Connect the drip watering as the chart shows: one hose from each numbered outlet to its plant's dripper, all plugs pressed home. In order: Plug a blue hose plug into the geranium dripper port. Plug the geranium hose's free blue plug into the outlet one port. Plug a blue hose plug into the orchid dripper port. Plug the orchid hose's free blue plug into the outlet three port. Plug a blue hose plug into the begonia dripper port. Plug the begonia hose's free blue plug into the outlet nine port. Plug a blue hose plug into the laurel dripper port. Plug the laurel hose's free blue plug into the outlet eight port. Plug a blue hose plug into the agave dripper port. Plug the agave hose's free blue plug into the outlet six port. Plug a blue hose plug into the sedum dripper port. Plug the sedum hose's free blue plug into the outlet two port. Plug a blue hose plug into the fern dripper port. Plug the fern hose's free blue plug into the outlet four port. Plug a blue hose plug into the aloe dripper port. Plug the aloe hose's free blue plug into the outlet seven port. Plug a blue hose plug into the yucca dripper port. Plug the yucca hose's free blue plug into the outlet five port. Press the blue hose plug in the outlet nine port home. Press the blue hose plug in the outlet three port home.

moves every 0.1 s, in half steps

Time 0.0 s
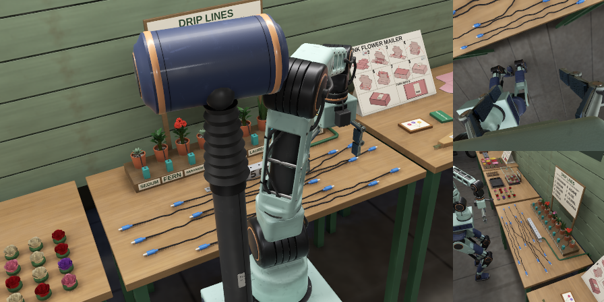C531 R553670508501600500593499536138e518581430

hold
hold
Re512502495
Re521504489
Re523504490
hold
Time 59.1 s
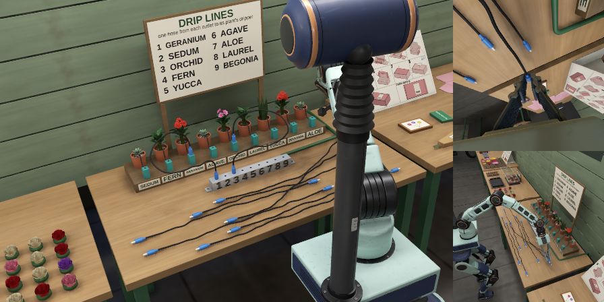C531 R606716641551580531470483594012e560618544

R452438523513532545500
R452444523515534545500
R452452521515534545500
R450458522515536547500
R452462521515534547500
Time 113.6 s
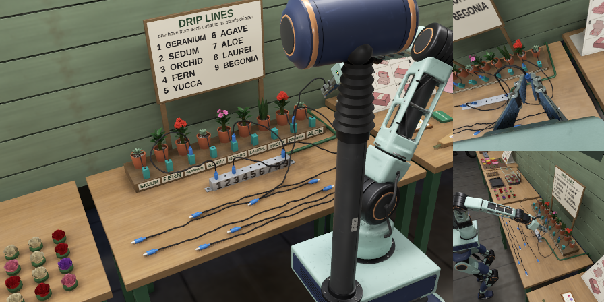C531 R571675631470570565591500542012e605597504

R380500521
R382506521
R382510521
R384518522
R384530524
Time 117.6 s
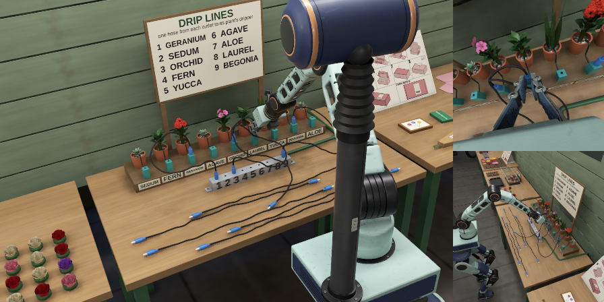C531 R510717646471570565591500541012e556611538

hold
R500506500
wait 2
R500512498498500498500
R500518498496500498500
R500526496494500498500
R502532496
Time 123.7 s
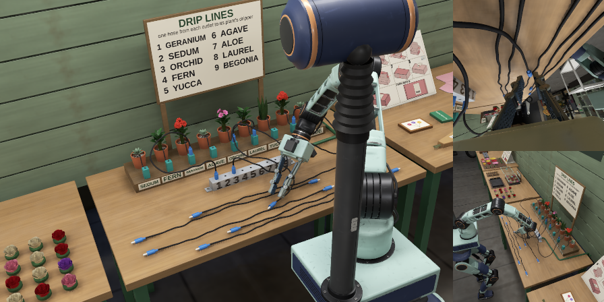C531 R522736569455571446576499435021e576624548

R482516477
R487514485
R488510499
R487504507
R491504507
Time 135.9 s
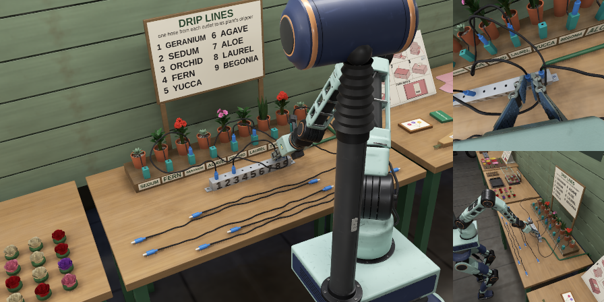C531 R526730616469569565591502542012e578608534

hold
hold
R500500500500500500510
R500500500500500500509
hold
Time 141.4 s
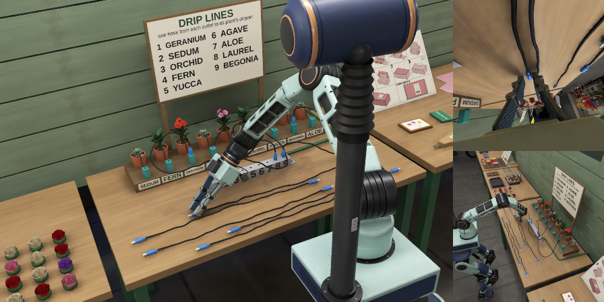C531 R455740560438571466548500412022e551629550

hold
hold
hold
hold
hold
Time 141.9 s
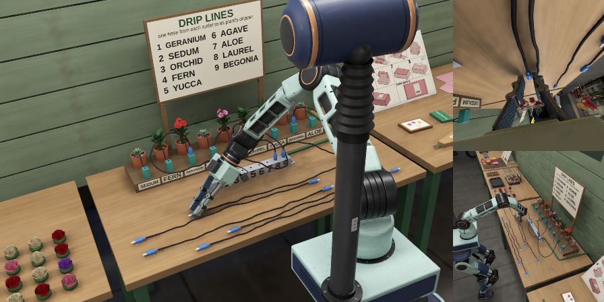C531 R455740560438571466548500412022e551629549

R504506500
R508510501500500500478
hold
hold
R500502500
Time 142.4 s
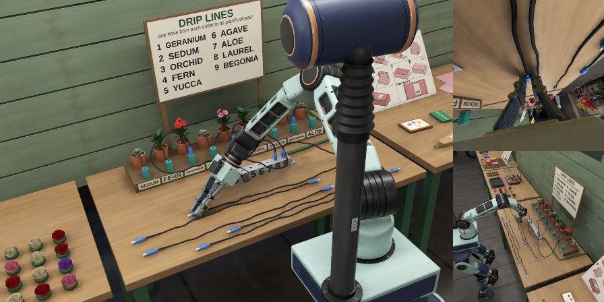C531 R456741560438571466548500412013e551629550

hold
hold
hold
hold
R502476500
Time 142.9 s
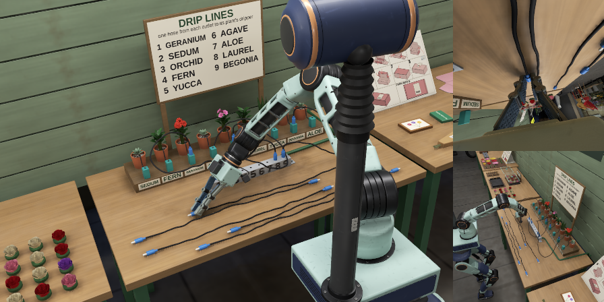C531 R456741560438571466548500412012e551629550

R502448500502498498500
R504420498508494497500
R506406498514490495500
R512396503523482492500e497418436
R517390509531474488500
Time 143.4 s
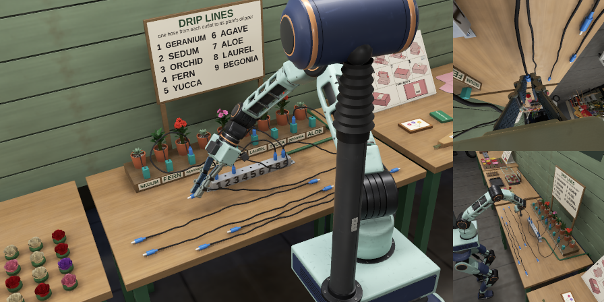C531 R458720560443577470555508417012e551611538

R522392522537470487500
R526402532541468485500
R527416546543468485500
R526422554545466483500
R524434562545466483500
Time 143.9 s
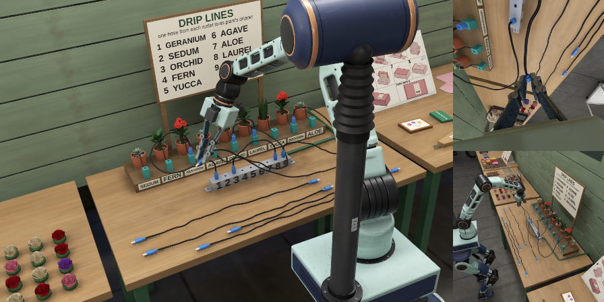C531 R465693570462592490578527444012e549596519

R519444570547466483500
R516452577547466483500
R516460577547466483500
R514470583549466484500
R510478585549466486500
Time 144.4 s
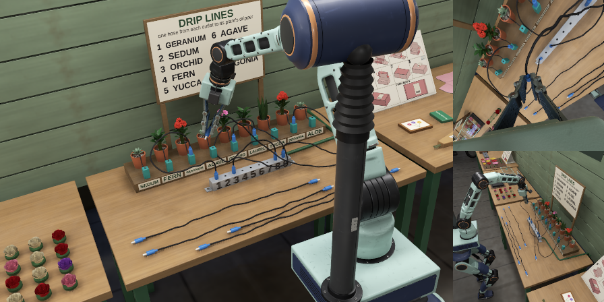C531 R470681591475594521595528485012e547593514

R507492593549466484500
R505508595547466483500
R501530596547468485500
R499552592545468487500e480522525
R496576578543470487500e466528526
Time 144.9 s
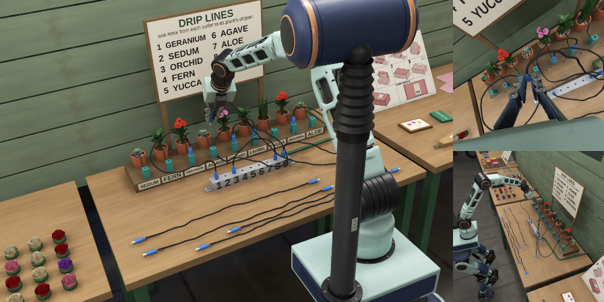C531 R471685616477582552596511525012e543597518

R493596564539474489500
R491598539527482492500
R494592524516488495500
R499578516508494497500
R499562510
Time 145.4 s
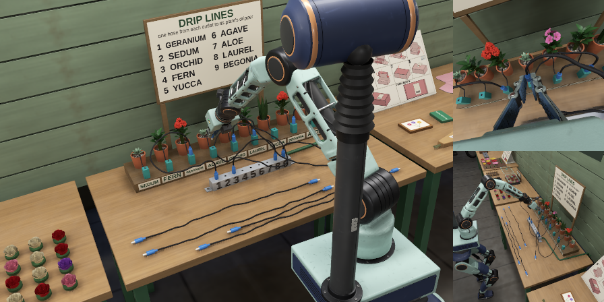C531 R470709627473571565591497542012e525607521

R500532504
R500512500
hold
hold
hold
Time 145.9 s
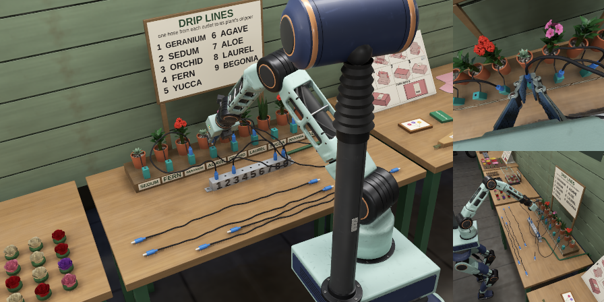C531 R469713628473570566591496541012e521609521

hold
R500502500
hold
R500502500
hold
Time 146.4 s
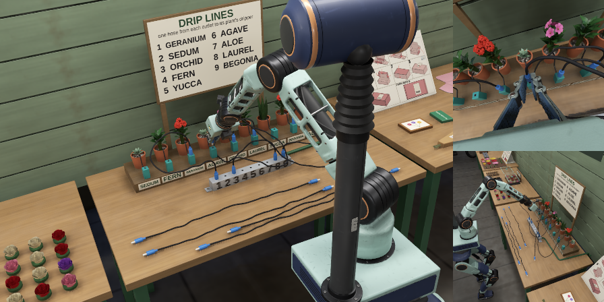C531 R469713628473571566591496541012e521610521

hold
hold
hold
hold
hold
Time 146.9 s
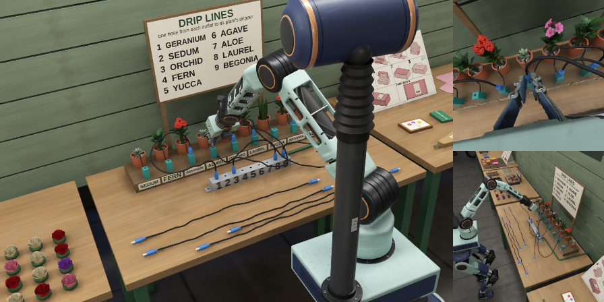C531 R470713628473571565591496541012e521610521

hold
hold
hold
R500498500
hold
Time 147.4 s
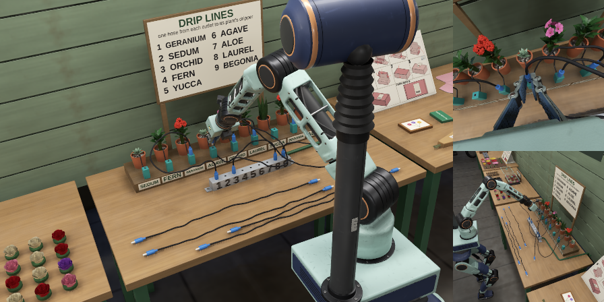C531 R469713628473571565591496541012e521610521

hold
hold
R500506500502500502500
R500512502
R498514502
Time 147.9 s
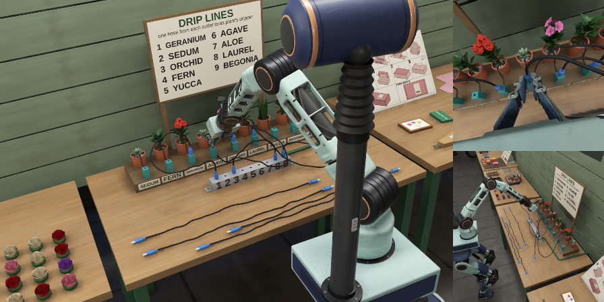C531 R470714628472570566591497541012e519611520

R500512500
R500512500
R500512500
R500512498498500498500
R500518498
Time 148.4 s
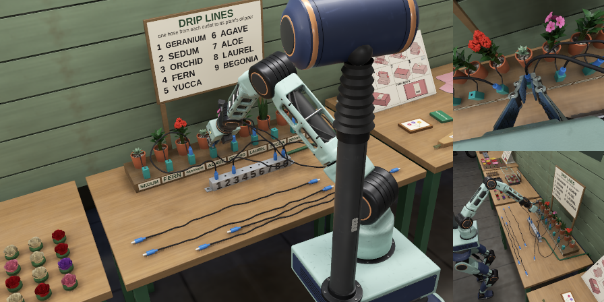C531 R469717628472570566591497541012e516612519

R500524496496500498500
R502530496494500498500
R502534496
R502538494494500498500
R502536496
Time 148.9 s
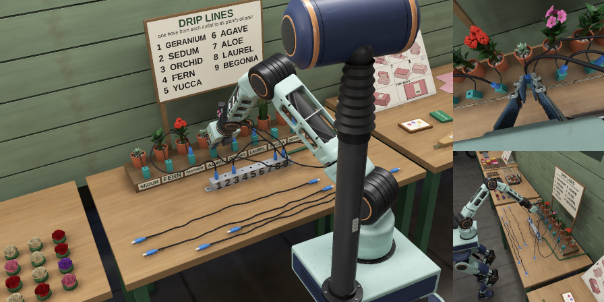C531 R469719628472570566591497542012e515614520

R502528496
R502514500498502498500
R500500500500502498500
R500498502500500498500
R500496502500500500500
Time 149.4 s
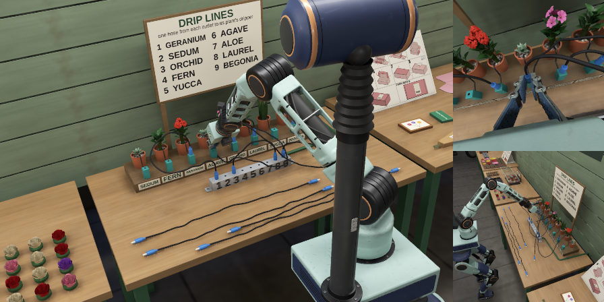C531 R469719628473570566591496541012e515614520

hold
hold
R500498502502500500510
R500498502502500500509
hold
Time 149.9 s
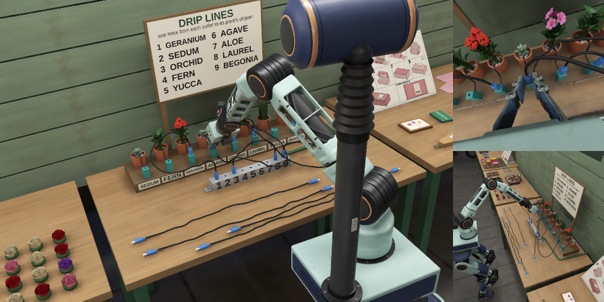C531 R469718628473570566591497541021e515614519

R500502498
hold
hold
hold
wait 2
R507480486
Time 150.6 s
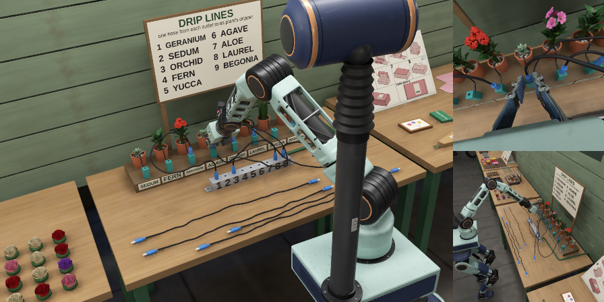C531 R469719628473570566591497541021e514614519

R514458473
R519438459
R523432454
R527430456494496494500
R529432460491492489500
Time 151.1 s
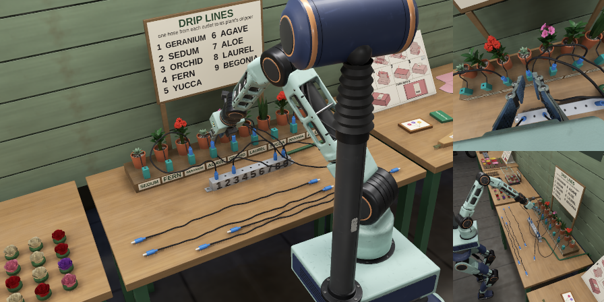C531 R475703617473571565591496542021e527599511

R537424467491490485513e605452496
R545418461488488479500e592460483
R557416462482484475500e586468482
R578422476478480470500
R589432486476478468500
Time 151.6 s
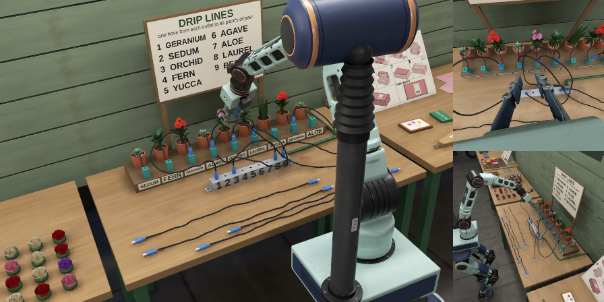C531 R490681608482583552582483554034e551589507

R596450499476478468500
R602466509476478466500
R605484516475478464500
R607494518475476462500
R609506518475476460500
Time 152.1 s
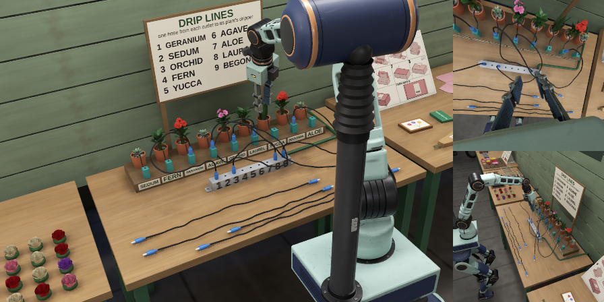C531 R519673610503595530561474575034e558591513

R607516518475476460500
R605526518475476462500
R605536516475478462500
R599548511477478462500
R592560507479478462500
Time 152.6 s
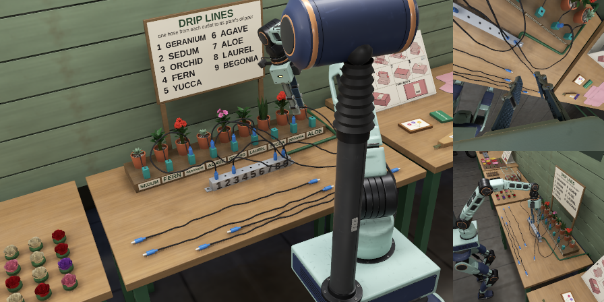C531 R547681614533594511534477591034e558600527

R584572504479478462500
R578584504479478464500
R568594501478480466500
R560600498482482469500
R550606500484484473500e487558547
